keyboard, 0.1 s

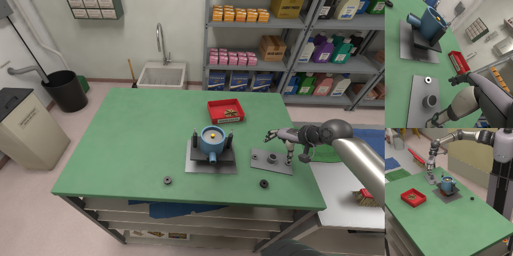R 298 537 384, 0 100 0, -54 0 84, 81, tips 13 -11 103, 20 90 104, 5 90 105, -8 34 57. Base. Head -22 48. Camera 619, 0 74 67, 100 0 0

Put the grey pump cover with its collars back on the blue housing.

> f2 thumb 0 4 2 index 0 -4 1 middle 0 -4 0
